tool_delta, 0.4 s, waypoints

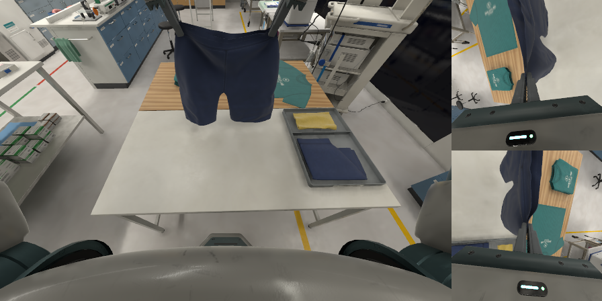R 168 193 663, -17 89 42, 1 -42 91, 4. L -167 194 666, 18 90 41, -1 42 -91, 4. Base. Head 0 54. Camera 1535, 0 82 58, 100 0 0

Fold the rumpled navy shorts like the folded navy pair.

R500500500499499499502 L499499500501500500502 B500500500
